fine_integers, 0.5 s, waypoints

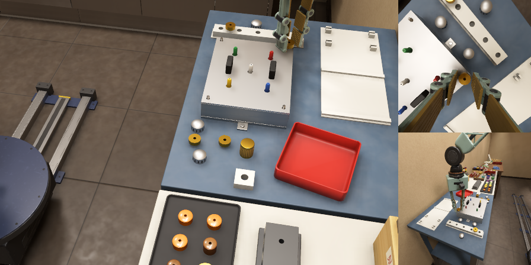R 989 175 80, 0 0 -100, 77 64 0, 35. Camera 916 -806 782, -10 66 -74, 99 17 1
98886,17500,7981,13289,28433,-49,3489

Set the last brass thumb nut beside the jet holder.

98864,17590,7976,23466,20917,39,3493
